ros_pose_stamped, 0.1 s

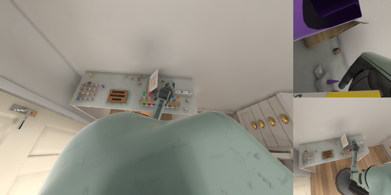R 354 -471 41, -21 -54 -81, 87 -48 10, 8, tips 19 37 149, 21 76 150, 8 53 90, -13 49 80. Base. Head -33 62. Camera 84 -35 775, 39 -25 -88, -54 -84 0
pose: {position: {x: 0.3540, y: -0.4710, z: 0.0409}, orientation: {x: 0.828, y: 0.471, z: -0.235, w: 0.193}}
gripper: {position: 0.0080}
thumb: {thumb_x: 0.0193, thumb_y: 0.0369, thumb_z: 0.1486}
index: {index_x: 0.0207, index_y: 0.0755, index_z: 0.1503}
middle: {middle_x: 0.0082, middle_y: 0.0525, middle_z: 0.0896}
ring: {ring_x: -0.0135, ring_y: 0.0486, ring_z: 0.0798}
base: {forward: 0.0000, left: 0.0000, turn_left: 0.000}
head: {pan: -0.576, tilt: 1.084}

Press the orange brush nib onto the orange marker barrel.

pose: {position: {x: 0.3539, y: -0.4712, z: 0.0324}, orientation: {x: 0.828, y: 0.471, z: -0.235, w: 0.193}}
gripper: {position: 0.0004}
thumb: {thumb_x: 0.0194, thumb_y: 0.0420, thumb_z: 0.1486}
index: {index_x: 0.0217, index_y: 0.0696, index_z: 0.1503}
middle: {middle_x: 0.0074, middle_y: 0.0521, middle_z: 0.0896}
ring: {ring_x: -0.0135, ring_y: 0.0487, ring_z: 0.0798}
